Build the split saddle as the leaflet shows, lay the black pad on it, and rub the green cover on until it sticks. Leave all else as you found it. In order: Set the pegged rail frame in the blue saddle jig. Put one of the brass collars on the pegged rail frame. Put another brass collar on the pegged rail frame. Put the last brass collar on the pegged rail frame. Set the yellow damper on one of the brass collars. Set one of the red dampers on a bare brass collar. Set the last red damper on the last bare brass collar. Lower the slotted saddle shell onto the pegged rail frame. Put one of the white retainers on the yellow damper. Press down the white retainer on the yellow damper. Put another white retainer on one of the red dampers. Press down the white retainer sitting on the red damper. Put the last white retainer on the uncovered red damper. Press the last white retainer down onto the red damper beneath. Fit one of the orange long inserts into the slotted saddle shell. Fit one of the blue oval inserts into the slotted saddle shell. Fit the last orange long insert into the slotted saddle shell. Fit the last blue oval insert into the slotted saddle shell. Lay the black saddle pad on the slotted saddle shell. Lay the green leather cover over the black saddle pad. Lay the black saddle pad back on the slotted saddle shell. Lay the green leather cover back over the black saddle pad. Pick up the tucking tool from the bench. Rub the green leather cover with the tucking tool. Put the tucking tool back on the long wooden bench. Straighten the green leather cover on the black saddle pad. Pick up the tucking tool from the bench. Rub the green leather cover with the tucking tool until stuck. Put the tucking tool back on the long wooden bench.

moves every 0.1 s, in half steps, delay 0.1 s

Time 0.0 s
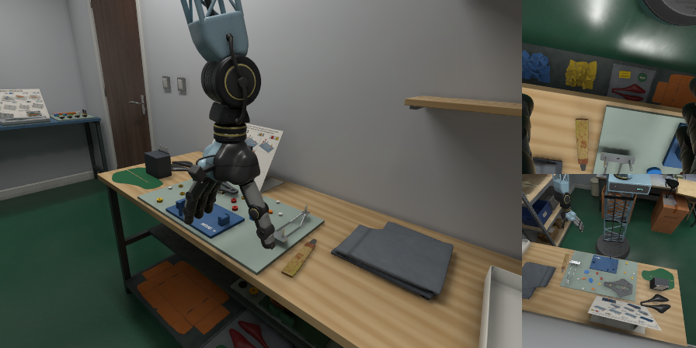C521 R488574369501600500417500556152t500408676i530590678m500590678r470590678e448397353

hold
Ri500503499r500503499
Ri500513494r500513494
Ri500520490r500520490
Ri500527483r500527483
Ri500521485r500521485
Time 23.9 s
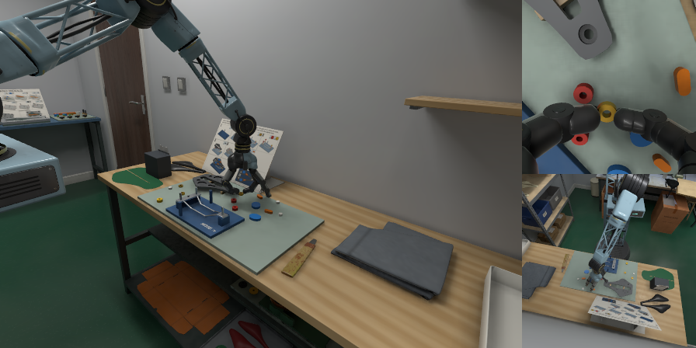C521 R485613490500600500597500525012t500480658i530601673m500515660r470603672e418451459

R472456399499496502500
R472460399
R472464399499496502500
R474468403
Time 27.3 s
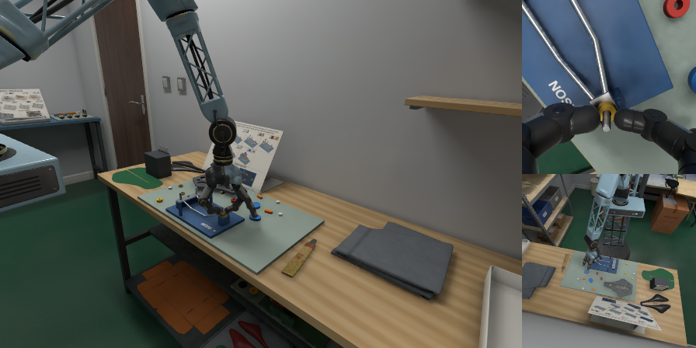C521 R474612448500600500595500530012t500479658i530600673m500515660r470600674e427437439

R498498499t500496500i500511494m500505500r500511493
R495482504t500493500i500515491m500509500r500516490
R490464512500498500500t500493500i500515490m500509500r500516489
R475458536500486500500t500496500i500512491r500514490
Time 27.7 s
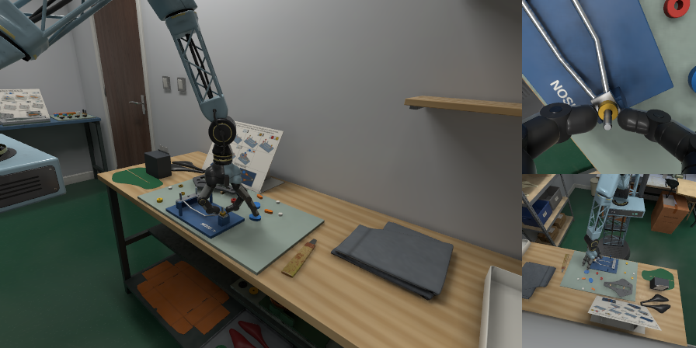C521 R474609449500600500595500530024t500475658i530611667m500522660r470612667e424434439

R457462560500474500500i500509494r500509492
R445470576500468500500i500506496r500506495
R439480582500466500500i500504497r500502498
R436488585499466502500i500502498
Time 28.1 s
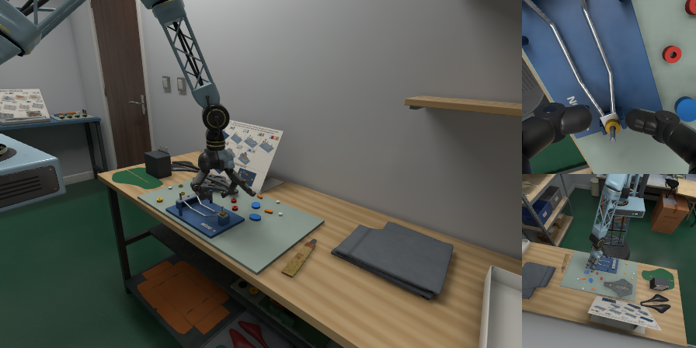C521 R464602462500600500588499547031t500472658i530622659m500526660r470621660e412430442

R436492585499466502500i500504496r500504496e446502537
R436496585500466500500r500504496
R436500585500466500500
R438504586500466500500i500504496r500503497
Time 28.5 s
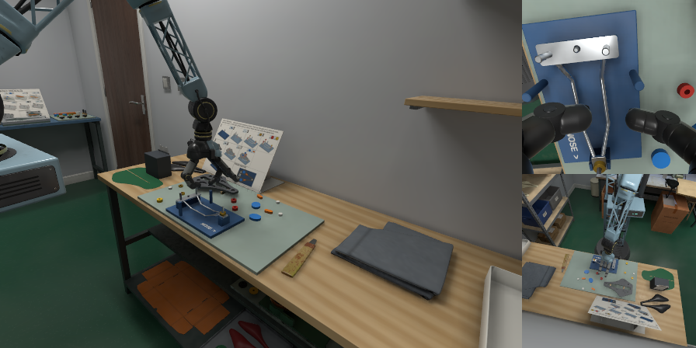C521 R450600481500600500573500568031t500472658i530622660m500526660r470621660e401431450

R436506585500466500500
R436510585502466501500i500503497
R438514584502466501500r500503497
R439518585502466501500
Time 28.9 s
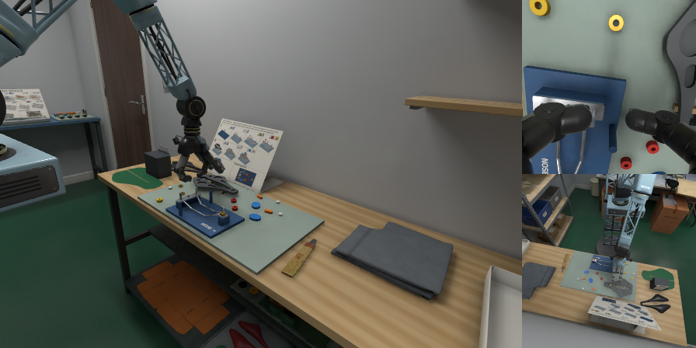C521 R437602499500600500553500585031t500472658i530622660m500526660r470620661e393435457

R439522585500466500500
R439532582500466500500r500503497
R441540578503466499500i500503497
R450550568503468499500r500503497e482550543
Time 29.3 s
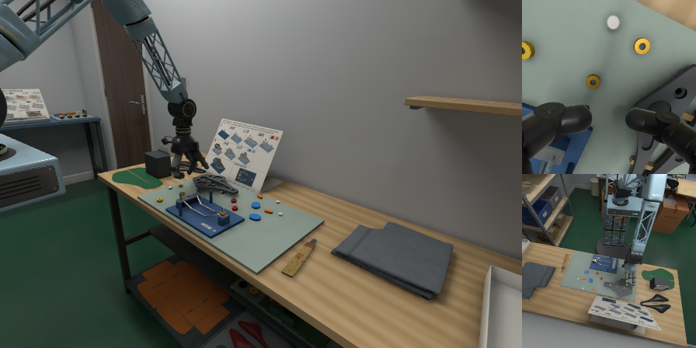C521 R423608518500600499529501596031t500472658i530621660m500526660r470619662e388443466

R460558555502470501500r500503497e488554542
R476558534502482501500i500503497r500503497e500550533
R491548514503492499500r500503497
R497526501i500503497r500504496
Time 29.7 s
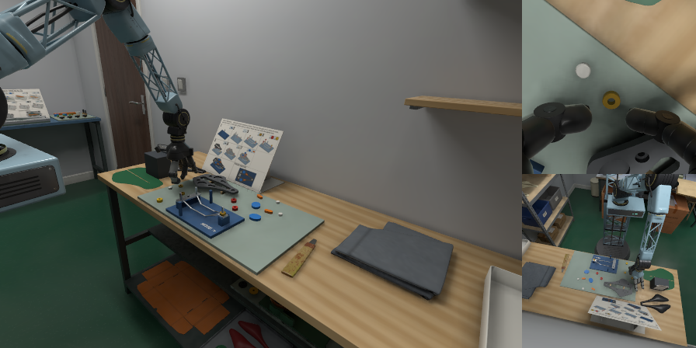C521 R416620528500600499512501599031t500472658i530620662m500526660r470616664e386454474

Ri500503497
R500500500i500503497r500506495
Ri500503497
Ri500503497
